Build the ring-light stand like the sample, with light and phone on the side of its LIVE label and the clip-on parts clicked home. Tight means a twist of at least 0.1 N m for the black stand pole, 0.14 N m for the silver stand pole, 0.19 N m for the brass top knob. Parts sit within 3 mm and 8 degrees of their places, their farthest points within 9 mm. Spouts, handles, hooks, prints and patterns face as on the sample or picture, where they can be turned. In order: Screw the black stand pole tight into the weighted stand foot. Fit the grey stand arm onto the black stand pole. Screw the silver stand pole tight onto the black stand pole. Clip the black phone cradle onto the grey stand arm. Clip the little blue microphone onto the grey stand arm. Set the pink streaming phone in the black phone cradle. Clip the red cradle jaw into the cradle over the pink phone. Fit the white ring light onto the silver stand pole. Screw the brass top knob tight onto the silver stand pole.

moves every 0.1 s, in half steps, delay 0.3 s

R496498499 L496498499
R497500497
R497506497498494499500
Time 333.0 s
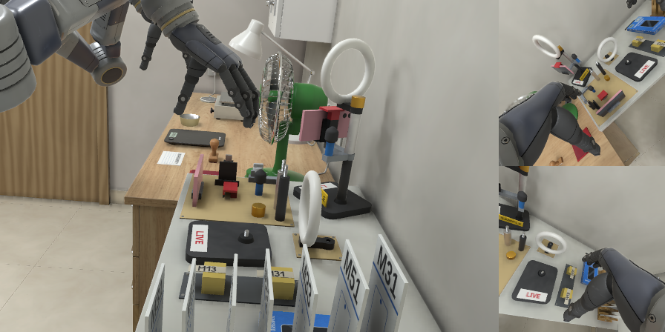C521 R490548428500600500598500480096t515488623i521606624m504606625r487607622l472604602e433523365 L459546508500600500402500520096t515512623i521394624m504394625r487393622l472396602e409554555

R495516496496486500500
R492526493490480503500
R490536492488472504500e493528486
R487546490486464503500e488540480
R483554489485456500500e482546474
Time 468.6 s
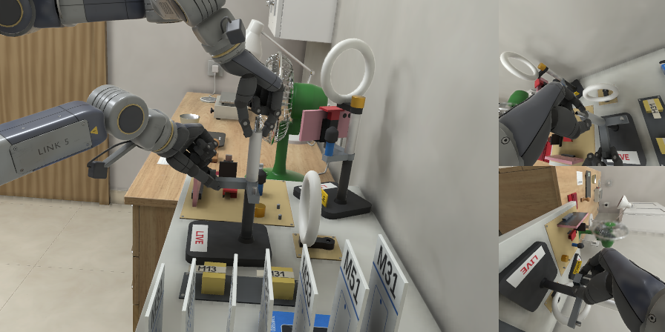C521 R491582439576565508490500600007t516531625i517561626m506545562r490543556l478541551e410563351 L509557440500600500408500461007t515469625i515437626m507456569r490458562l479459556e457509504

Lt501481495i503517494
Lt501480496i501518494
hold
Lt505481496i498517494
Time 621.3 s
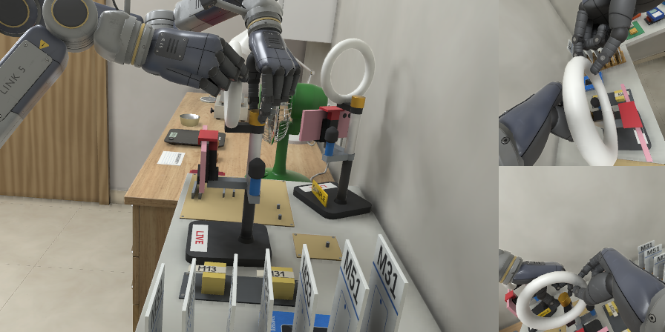C521 R497532424560550563579478443008t514531624i515562626m507545563r490543556l478542551e411572367 L508549440494600498462500592012t513472624i516435625m506455569r490458561l478459555e454529516

Lt501479495i503520493
Lt503478496
Lt504479497i498520494
hold
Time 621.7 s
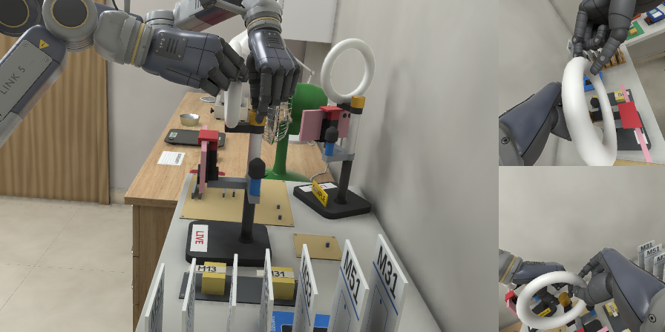C521 R497532424560550563579478443008t515531624i515562626m507545563r490543556l478542551e411572367 L508549440494600498462500592009t506470624i523436625m506455569r490458561l478459555e454529517

Lt497498500i503503500
Lt496501500i505500499
Lt496502500i504499499
L498500499t501504500i500497500
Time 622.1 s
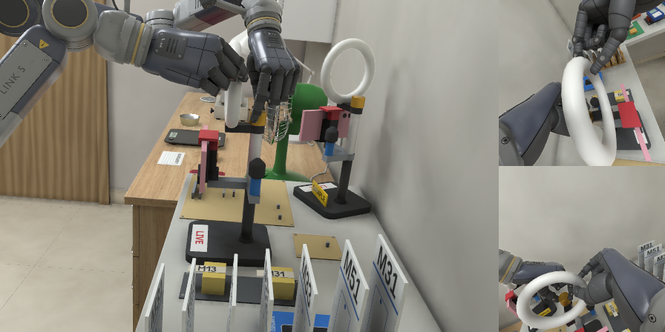C521 R497532424560550563579478443008t515531624i515562626m507545563r490543556l478542551e411572367 L508549440494600498462500592004t500466624i528439626m506455569r490458561l478459555e454529517

Lt508507500i493493500
Lt514508500i487492500
Lt514506500i486494500
Lt509500499i491501499
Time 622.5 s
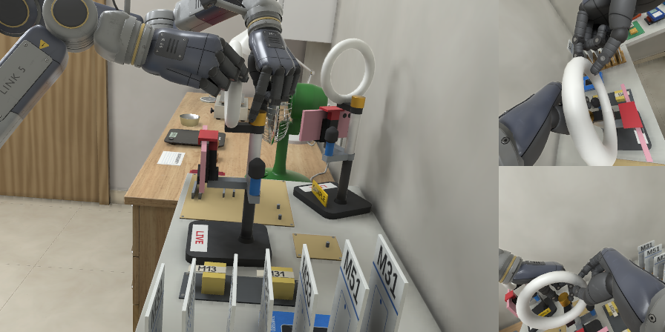C521 R497532424560550563579478443008t515531624i515562626m507545563r490543556l478542551e411572367 L509549440494600498462500592008t498469624i531437625m506455569r490458561l478459555e454529516

Lt505490498i497511498
Lt503482496i501518496
Lt499481495i503520495
Lt498482495
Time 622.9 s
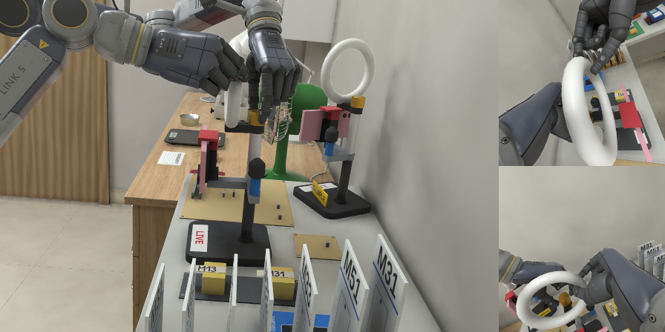C521 R497532424560550563579478443008t515531624i515562626m507545563r490543556l478542551e411572367 L509549440494600498462500592016t514475624i516432625m506455569r490458561l478459555e454529516

Lt498482495
Lt500481495i503518494
Lt500480495i503519494
Lt501479496i503519494
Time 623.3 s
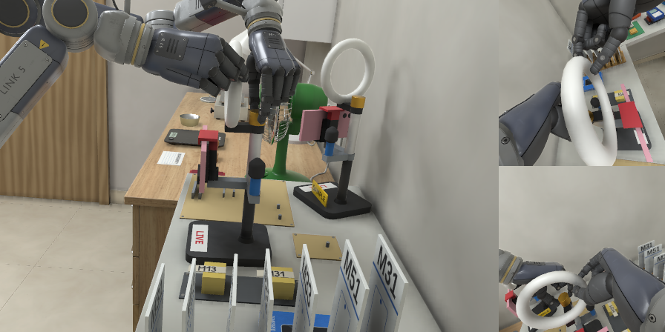C521 R497532424560550563579478443008t515531624i515562626m507545563r490543556l478542551e411572367 L509550440494600498462500592012t511472624i517435625m506455569r490458561l478459555e454529517

Lt502478496i502519494
Rt503512496 Lt503478496i500519494
Lt505479496i498519494
Lt497498500i503503500
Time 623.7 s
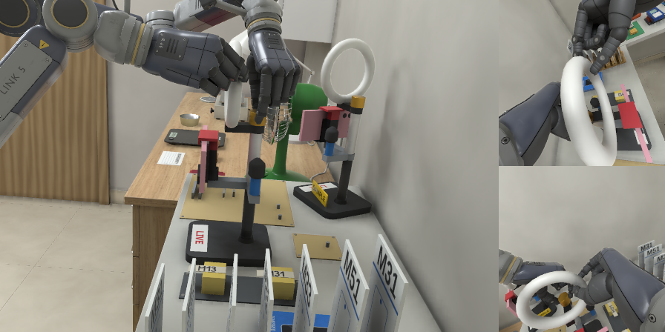C521 R497532424560550563579478443008t515531624i515562626m507545563r490543556l478542551e411572367 L508550440494600497462500592009t505470624i523437625m506455569r490458561l478459555e454529517

Lt497500500i504501499
Lt496502500i504499499
Lt499503500i502498499
Lt504506500i496494500
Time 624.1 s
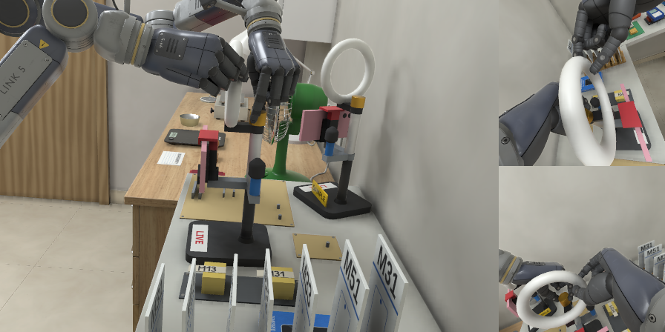C521 R497532424560550563579478443008t516531624i515562626m507545563r490543556l478542551e411572367 L508549440494600498462500592004t500467624i529439626m506455569r490458561l478459555e454529517

Lt511508500i489492500
Lt515507500i485493500
Lt512503500i489498500
Lt507494499i495507499
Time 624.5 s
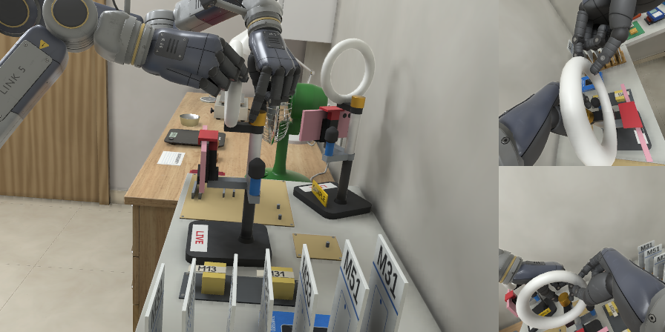C521 R497532424560550563579478443008t516531624i515562626m507545563r490543556l478542551e411572367 L509549440494600498462500592011t500471624i529435625m506455569r490458561l478459555e454529516

Lt504485497i500516497
Lt502480495i501519495
Lt498482495i502519495
Li503519495
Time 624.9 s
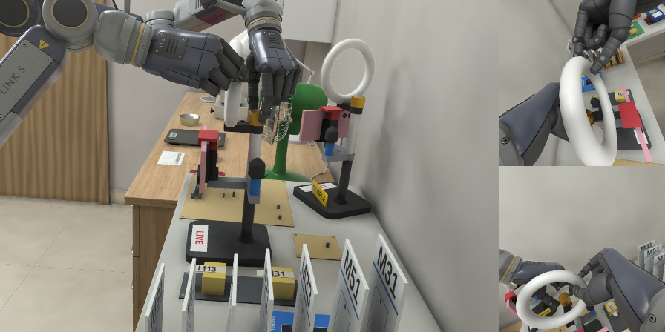C521 R497532424560550563579478443008t516531624i515562626m507545563r490543556l478542551e411572367 L509549440494600498462500592014t514474624i516433625m506455569r490458561l478459555e454529516

Lt498481495i505519494
Rt501511497 Lt499480495
Lt499479495i503519493
Lt501478496i502519494
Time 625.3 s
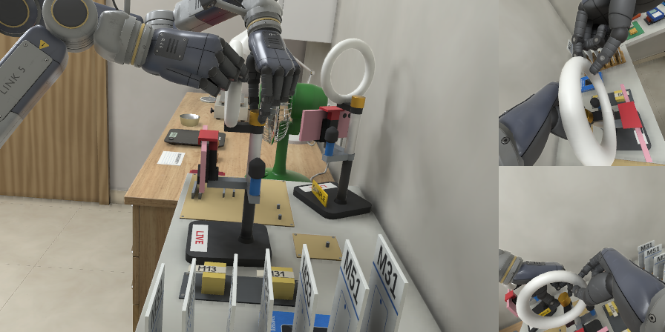C521 R497532424560550563579478443008t516531624i515562626m507545563r490543556l478542551e411572367 L508549440494600498462500592012t512472624i516435625m506455569r490458561l478459555e454529517

Lt502478496i501520494
Lt504478496
Li496520493
Lt498499500i503502499
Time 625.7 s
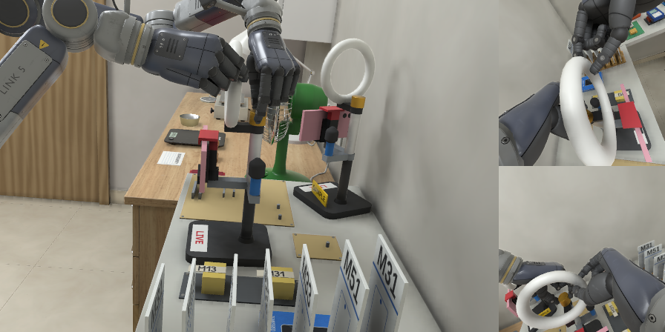C521 R497532424560550563579478443008t515531624i515562626m507545563r490543556l478542551e411572367 L508549440494600498462500592008t504469624i525437626m506455569r490458561l478459555e454529517

Lt496502500i505500499
Lt497503500i503498499
Lt501505500i498495500
Lt508508500i491492500
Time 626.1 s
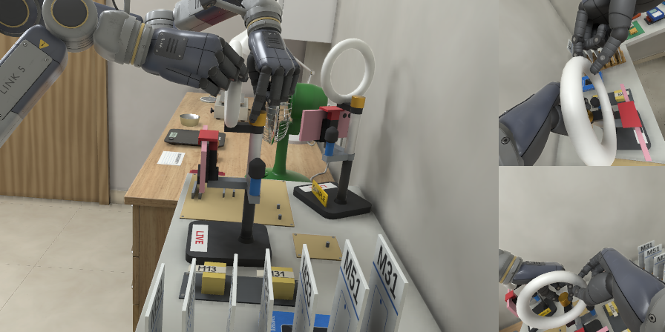C521 R497532424560550563579478443008t515531624i515562626m507545563r490543556l478542551e411572367 L508549440494600498462500592004t499466624i530439625m506455569r490458561l478459555e454529516

Lt514508500i486493500
Lt514506500i487495500
Lt509498499i492503499
Lt505488498i498513498
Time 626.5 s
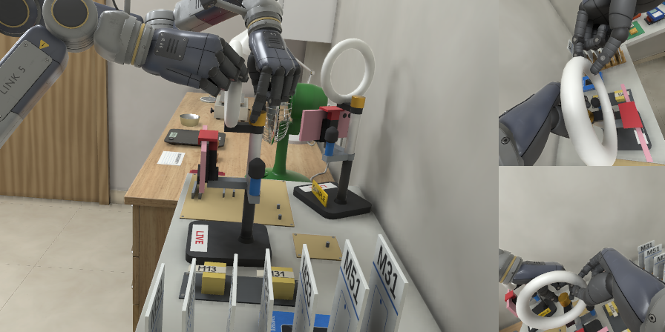C521 R497532424560550563579478443008t515531624i515562626m507545563r490543556l478542551e411572367 L509549440494600498462500592014t503473624i526433625m506455569r490458561l478459555e454529516

Lt503481496i502519496
Lt498481495i503519495
hold
Lt498481495i503519494
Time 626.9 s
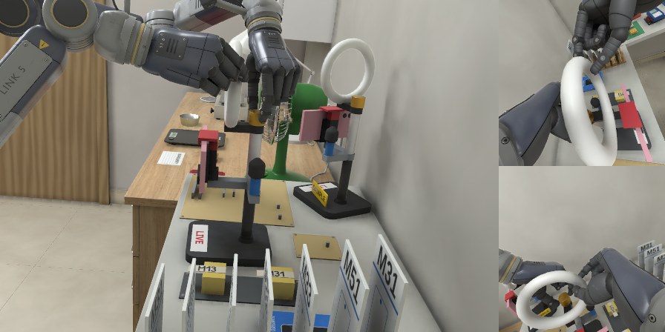C521 R497532424560550563579478443008t515531624i515562626m507545563r490543556l478542551e411572367 L509549440494600498462500592014t514473624i515433625m506455569r490458561l478459555e454529516

Lt499481495i504519494
Lt500479495
Lt501479496i503520494
Lt502478496i501520494
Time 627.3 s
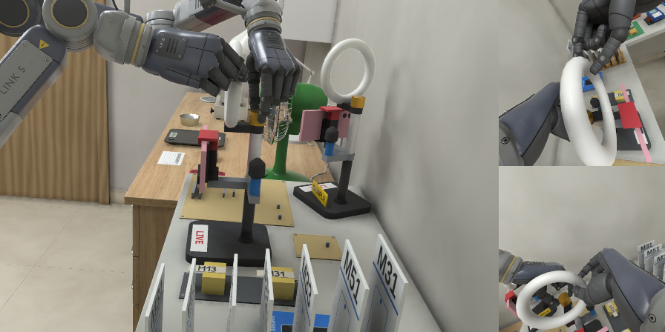C521 R497532424560550563579478443008t515531624i515562626m507545563r490543556l478542551e411572367 L508549440494600498462500592012t510472624i517434625m506455569r490458561l478459555e454529517

Lt503478496i500521494
hold
Lt498497500i503504499
Lt497501500i503501499
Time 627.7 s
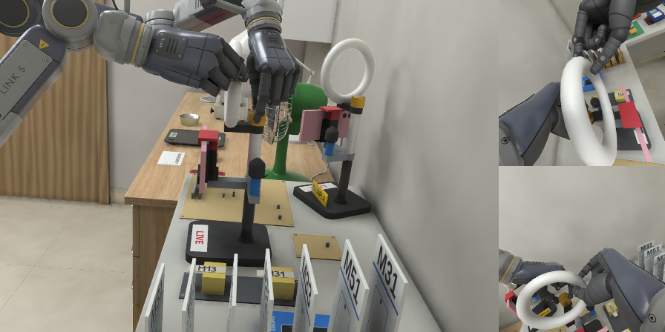C521 R497532424560550563579478443008t515531624i515562626m507545563r490543556l478542551e411572367 L508549440494600498462500592007t503468624i525437626m506455569r490458561l478459555e454529516

Lt497502500i504499499
Lt499503500i500497500
Lt505507500i494493500
Lt513509500i488492500
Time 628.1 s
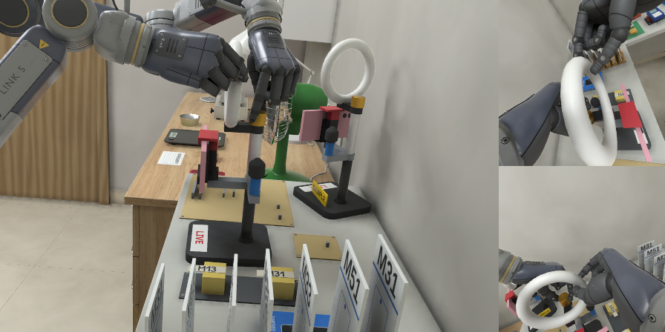C521 R497532424560550563579478443008t515531624i515562626m507545563r490543556l478542551e411572367 L508549440494600498462500592005t498467624i531439625m506455569r490458561l478459555e454529516

Lt515507500i486494500
Lt511501500i490500500
Lt506492498i496509498
Lt503483496i500517496
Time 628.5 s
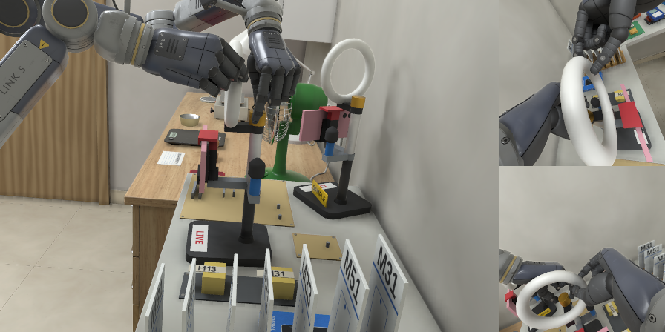C521 R497532424560550563579478443008t515531624i515562626m507545563r490543556l478542551e411572367 L509549440494600498462500592016t507474624i523431625m506455569r490458561l478459555e454529516

Lt503480495i502519495
Lt498482496i503519495
Lt498482495
Lt498481495i504519494
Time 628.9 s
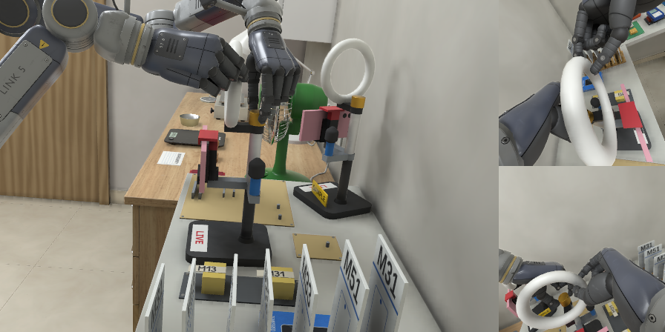C521 R497532424560550563579478443008t515531624i515562626m507545563r490543556l478542551e411572367 L509549440494600498462500592013t514473624i515434625m506455569r490458561l478459555e454529516

Lt499480495i504520493
Lt499479495
Lt501478496i502520494
Lt502478496i500521494
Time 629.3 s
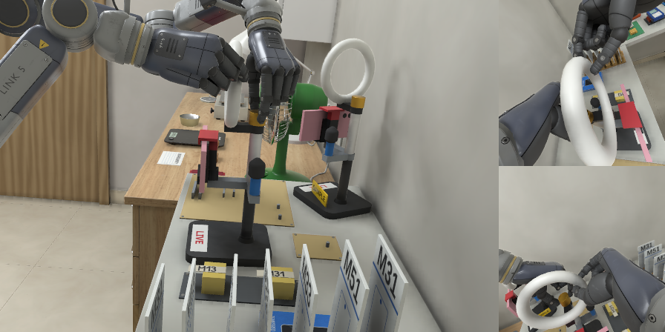C521 R497532424560550563579478443008t515531624i515562626m507545563r490543556l478542551e411572367 L508549440494600498462500592012t510472624i519434626m506455569r490458561l478459555e454529517

L498500499
Lt506480496i495520493
Lt498499500i503502499
Lt496502500i505499499
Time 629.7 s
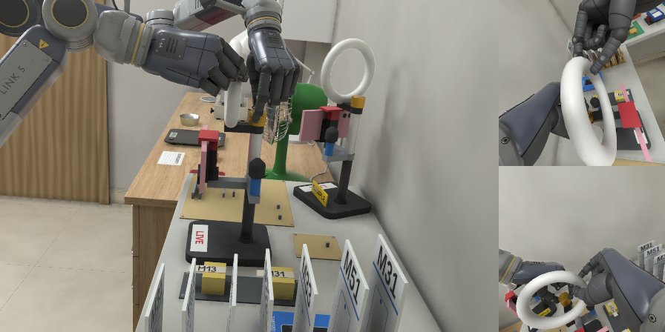C521 R497532424560550563579478443008t515531624i515562626m507545563r490543556l478542551e411572367 L508549440494600498462500592006t502467624i527438626m506455569r490458561l478459555e454529516

Lt498503501i503498500
Lt503506500i497495500
Lt510508500i490492500
Lt515508500i486493500
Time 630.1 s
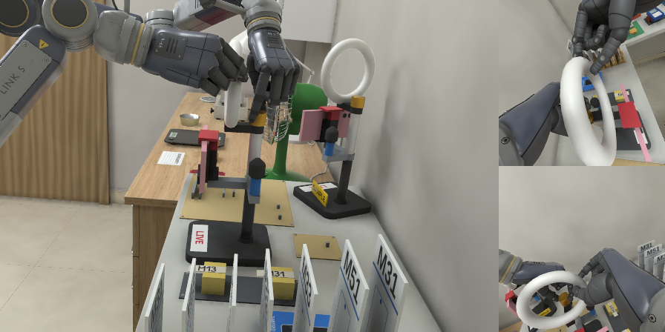C521 R497532424560550563579478443008t515531624i515562626m507545563r490543556l478542551e411572367 L508549440494600498462500592005t497468624i532439625m506455569r490458561l478459555e454529516

Lt513504500i488497500
Lt508496499i494505499
Lt504486497i499514497
Lt503480495i502519495
